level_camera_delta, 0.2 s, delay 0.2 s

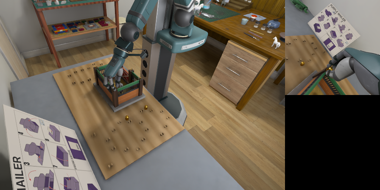R -96 500 549, -1 100 -1, -64 -2 -77, 7, tips 16 34 124, 24 55 126, 6 57 125. Base. Camera 653, 4 70 71, 100 -6 0

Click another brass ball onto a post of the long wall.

R499499501500500500507t500495500i501505500m500505500 B500500500
